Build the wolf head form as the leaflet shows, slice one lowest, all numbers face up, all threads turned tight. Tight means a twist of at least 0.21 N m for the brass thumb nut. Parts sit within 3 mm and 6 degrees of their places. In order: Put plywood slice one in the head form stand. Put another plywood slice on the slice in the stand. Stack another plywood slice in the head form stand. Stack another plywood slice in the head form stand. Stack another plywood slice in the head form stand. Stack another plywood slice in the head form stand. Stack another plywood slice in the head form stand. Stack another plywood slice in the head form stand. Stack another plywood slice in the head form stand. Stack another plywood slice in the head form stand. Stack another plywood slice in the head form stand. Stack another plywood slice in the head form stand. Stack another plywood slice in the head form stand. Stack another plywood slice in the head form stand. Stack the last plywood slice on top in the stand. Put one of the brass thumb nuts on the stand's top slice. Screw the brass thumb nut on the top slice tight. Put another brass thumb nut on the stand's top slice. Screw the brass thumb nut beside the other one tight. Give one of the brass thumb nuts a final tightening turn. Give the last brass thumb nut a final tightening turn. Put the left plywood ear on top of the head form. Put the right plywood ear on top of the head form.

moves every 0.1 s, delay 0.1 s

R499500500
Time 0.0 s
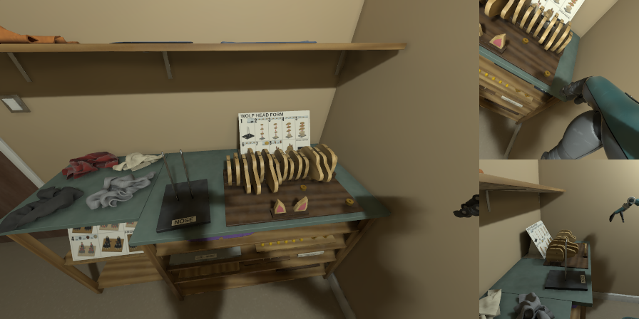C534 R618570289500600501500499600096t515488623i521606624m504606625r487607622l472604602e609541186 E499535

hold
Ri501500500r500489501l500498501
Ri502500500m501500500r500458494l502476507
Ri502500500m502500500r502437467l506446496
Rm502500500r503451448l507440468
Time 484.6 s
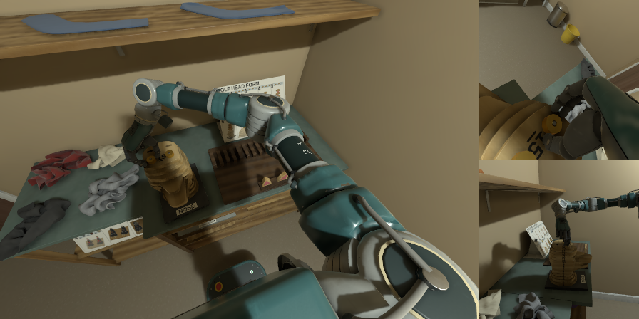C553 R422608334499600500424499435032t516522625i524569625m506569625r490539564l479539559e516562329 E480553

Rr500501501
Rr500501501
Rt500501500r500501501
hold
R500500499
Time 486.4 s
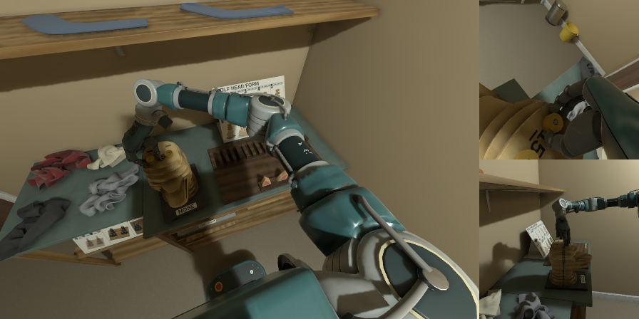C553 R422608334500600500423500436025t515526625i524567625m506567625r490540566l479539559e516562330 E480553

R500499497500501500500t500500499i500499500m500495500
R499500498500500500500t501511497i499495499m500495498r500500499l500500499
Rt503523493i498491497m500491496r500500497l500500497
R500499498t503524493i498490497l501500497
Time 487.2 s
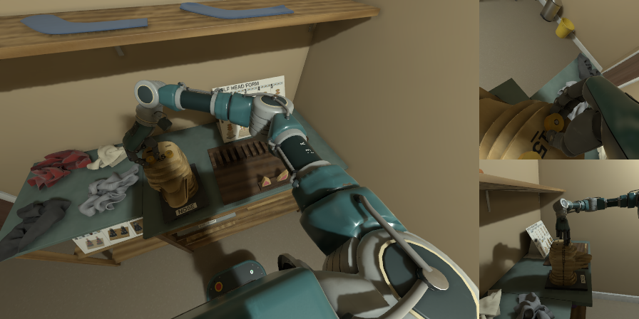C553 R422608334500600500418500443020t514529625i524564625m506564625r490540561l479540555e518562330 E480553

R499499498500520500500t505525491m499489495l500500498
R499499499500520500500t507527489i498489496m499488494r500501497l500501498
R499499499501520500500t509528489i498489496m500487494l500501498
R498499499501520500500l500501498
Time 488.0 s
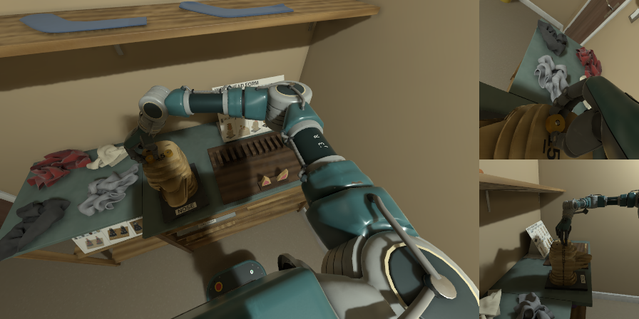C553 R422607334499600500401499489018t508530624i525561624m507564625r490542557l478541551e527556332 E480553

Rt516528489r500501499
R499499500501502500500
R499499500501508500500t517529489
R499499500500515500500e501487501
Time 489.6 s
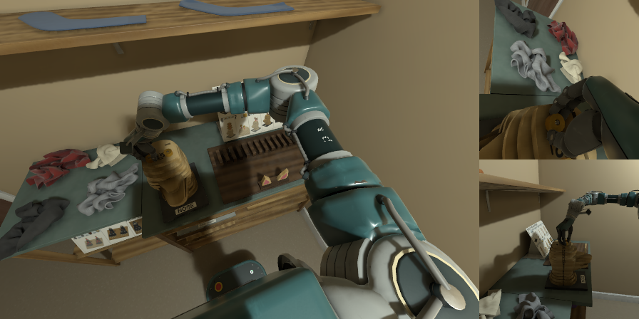C553 R422606334500600500403500525019t514529624i525562624m506564625r490543556l478542551e527548333 E480553

hold
R499500499500500500500
hold
Rt515529488i497488496
hold
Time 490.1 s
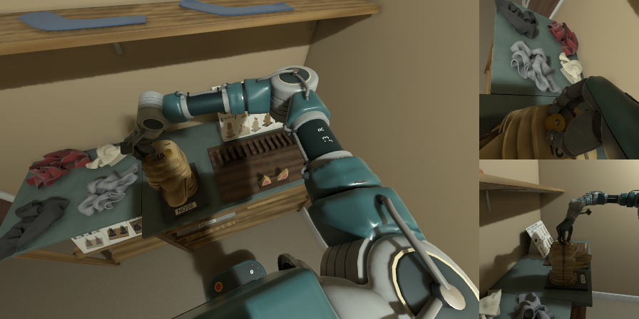C553 R422606334499600500403499524019t514530624i525562624m505564625r490543556l478542551e527549332 E480553

R499500498500500500500
hold
hold
hold
Rt512528489m500487494
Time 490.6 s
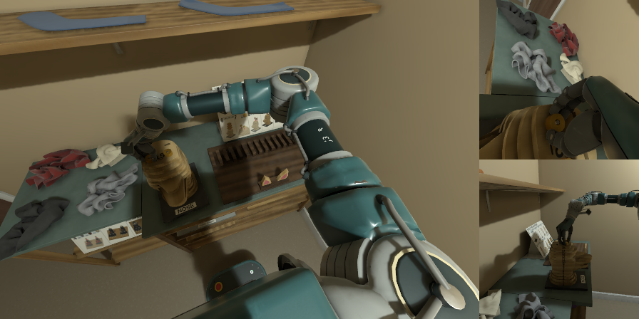C553 R422606334499600500403499523019t514529624i524562625m505564625r490543556l478542551e528549332 E480553

R500499501t502513496i499495498m500493497
R501499503501501499500t487492502i501502500m500501500
R502499503501502499500t488483505i501505501m500503501
R503498503501503499500t488483505i501506501m500504501
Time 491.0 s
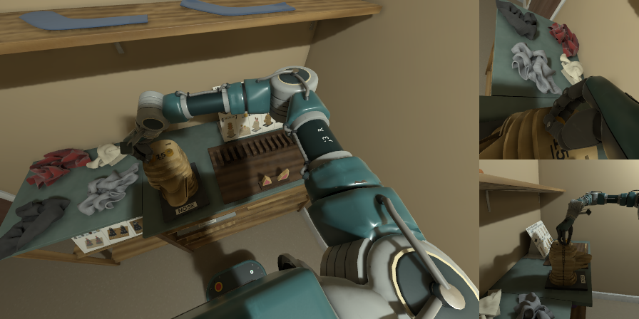C553 R422606334499600500403499524002t528544620i524559623m505562624r490543556l478542551e528549333 E480553

R506490504t491484504i501504501m500504501
R511481504500502499500t491483503i500504500m500504500
R521479505500504500500t489485502
R530482501500507500500t495494500i500502500r500498503l500499503
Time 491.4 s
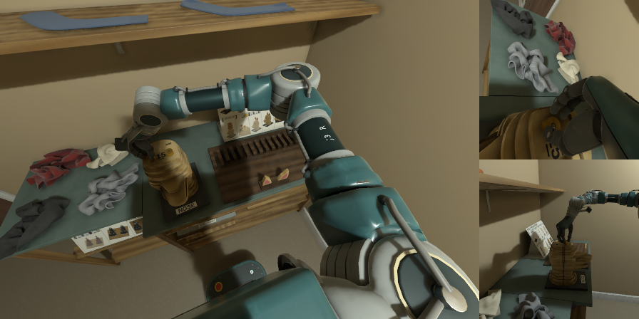C553 R422603334500600500404500527020t521531624i525565625m505567625r490543556l478542551e529546333 E480553

R542486501501511499500t498499500i500502501m501501500r500499503e537486499
R549491501500513499500t500502500r500498506l501498506e544488497
R552501502500513500500i499501500r500499504l500499504
R552511502500513500500l500500503
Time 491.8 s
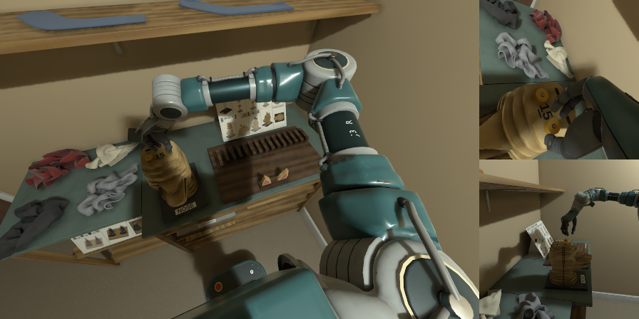C553 R439595336500600500409500541031t515523624i525569625m506569625r490542560l478540554e544541332 E480553

R550519502500513499500r500500502l500500502
R547524501499513499500r500500502
R546526501500512499500r500500502e541512487
R547526501500512499500r500500502l501500501e541512484
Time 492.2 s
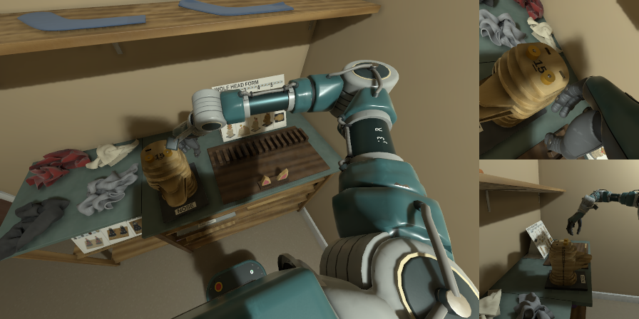C553 R461603337499600500419499558030t515524624i524569625m506569625r490541564l478540558e563545328 E480553

R547525502500512499500e539512482
R547526502500513499500
R547526502500513500500r500499501l500499501
R547527501500512500500
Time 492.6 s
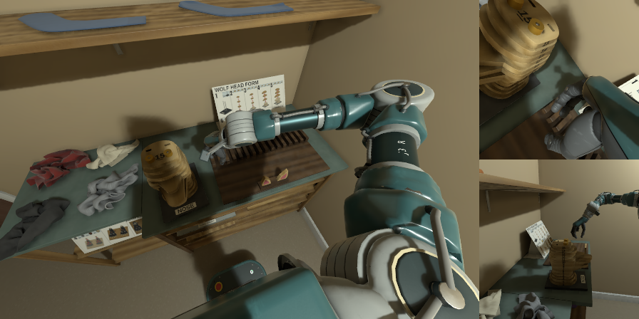C553 R481614338500600500431500572030t515524624i524569625m506569625r490541565l479540559e580551321 E480553

R547525501500512499500
R547525501500513499500
R547526502500513500500
R547526502500512500500
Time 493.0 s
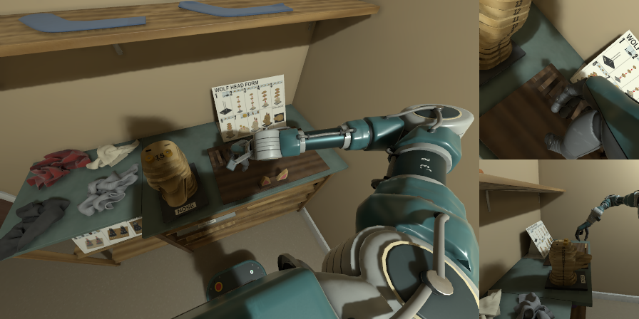C553 R502626339500600500445500584030t515524624i524569625m506569625r490540566l478539560e595557309 E480553

R546524502500512499500
R543523502500511499500
R534519501500509500500
R525514500500507500500
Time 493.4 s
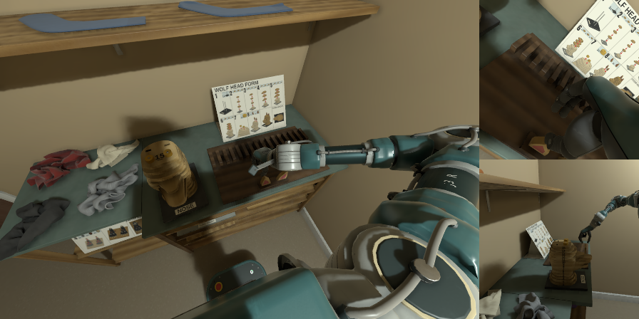C553 R522637341500600500461500592030t515524624i524569625m506569625r490540566l478539560e606558297 E480553

R513507500
R504502499
hold
hold
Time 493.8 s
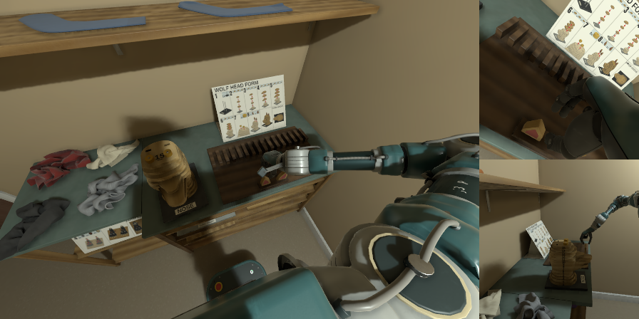C553 R529641341500600499466501594030t515524624i524569625m506569625r490540566l478539560e608558292 E480553

hold
hold
R499499499
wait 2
R499508499501501500500e495497506
R499517500e493500509
R499522501
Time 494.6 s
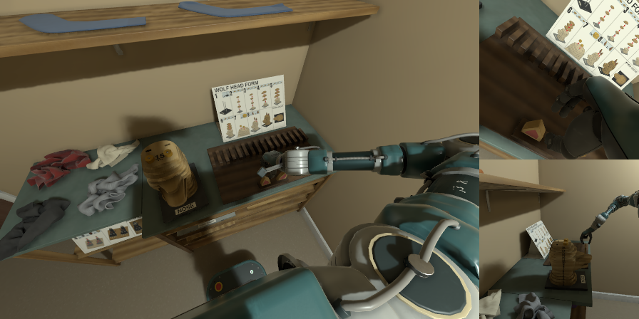C553 R529643341500600500467500594030t515524624i524569625m506569625r490540566l478539560e607558294 E480553

R500524500
R500522499
R499520498
R499519499
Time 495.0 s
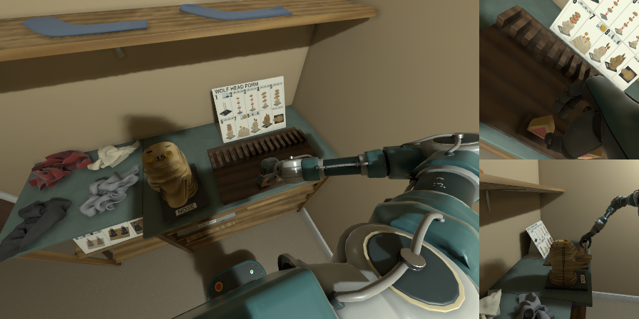C553 R529652342500600500467500594030t515524624i524569625m506569625r490540566l478539560e605562297 E480553

R499518499
R499511499
hold
hold
